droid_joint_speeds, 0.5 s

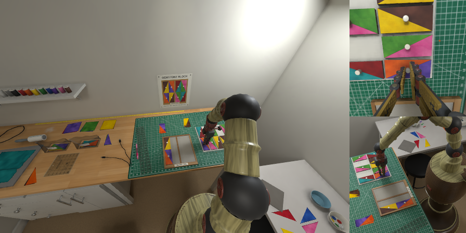R joints 27 15 37 91 0 38 -108, 515 -249 38, -1 1 -100, -99 16 1, 10. Torso joints 266. Base. Camera 56 164 863, 69 -22 -69, -30 -95 0

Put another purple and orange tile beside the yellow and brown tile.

[-0.07, -0.11, -0.05, 0.04, 0.00, 0.12, 0.07, 1.00, 0.000, 0.000, 0.000, 0.000]
